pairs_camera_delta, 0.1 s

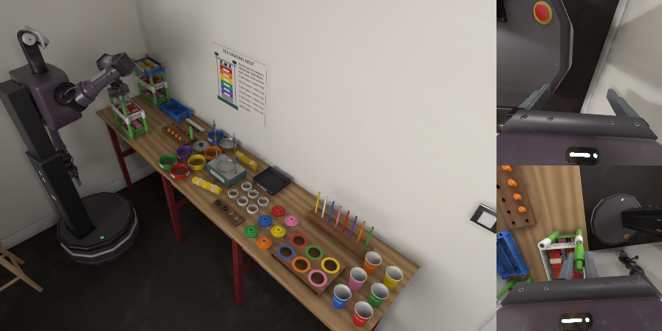R -752 -363 2038, 1 75 66, -77 43 -47, 19. L -1259 110 2471, 0 75 66, -80 -39 45, 110. Base. Camera 2101, 0 -75 -66

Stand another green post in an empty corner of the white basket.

R: position x=+0 y=+3 z=+4 rotation rx=+0.2 ry=+0.2 rz=+0.2 grip=-19 | L: position x=+0 y=+0 z=+0 rotation rx=+0.0 ry=+0.0 rz=+0.0 | base forward=+0 left=+0 turn_left=+0.0
